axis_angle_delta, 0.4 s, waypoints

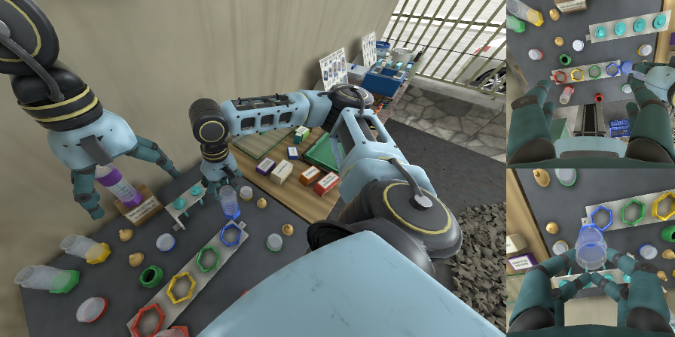R 383 -160 223, 0 0 -100, -1 100 0, 34, tips 19 -24 131, 19 26 131, -19 6 126, -19 -5 125. L 382 0 384, 0 0 -100, 1 -100 0, 111, tips 19 64 131, 19 -64 131, -19 -64 131, -19 64 131. Base. Camera 114 -50 628, 51 -41 -76, -63 -78 0

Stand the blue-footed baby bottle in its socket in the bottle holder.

right position: -1.8 3.3 -1.8; rotation: 0.01 0.00 1.00 16.6; gripper: 1.9; thumb: 0.0 1.9 -0.6; index: 0.0 -2.9 -1.1; middle: 0.0 -0.8 -0.4; ring: 0.0 0.8 -0.4
left position: 4.8 7.0 -3.8; rotation: 0.00 0.01 1.00 14.3; gripper: 7.4; thumb: 0.0 -2.0 0.0; index: 0.0 2.0 0.0; middle: 0.0 2.0 0.0; ring: 0.0 -2.0 0.0
base: 0.0 0.0 0.0
